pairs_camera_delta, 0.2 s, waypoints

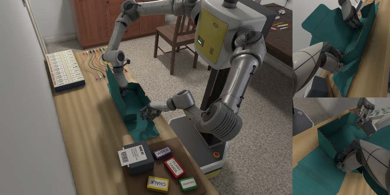R -159 -24 1309, -26 66 70, 48 72 -50, 0, tips 17 40 134, 25 54 134, 7 53 134, -11 47 60. L 16 116 1126, -37 79 48, 91 41 2, 7, tips 18 -48 132, 26 -62 135, 7 -81 135, -11 -43 71. Base. Camera 911, 3 -72 -69

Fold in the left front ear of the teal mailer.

R: position x=+0 y=+3 z=+6 rotation rx=+0.2 ry=+0.0 rz=+0.0 thumb thumb_x=+13 thumb_y=+30 thumb_z=-14 index index_x=-2 index_y=-8 index_z=-3 middle middle_x=-2 middle_y=-13 middle_z=-8 ring ring_x=+0 ring_y=-1 ring_z=+0 | L: position x=-7 y=-5 z=+0 rotation rx=-3.5 ry=+4.8 rz=+4.0 grip=-7 thumb thumb_x=+2 thumb_y=-11 thumb_z=-5 index index_x=-2 index_y=+9 index_z=-3 middle middle_x=+0 middle_y=+0 middle_z=+0 ring ring_x=+1 ring_y=+0 ring_z=+0 | base forward=+0 left=+0 turn_left=+0.0
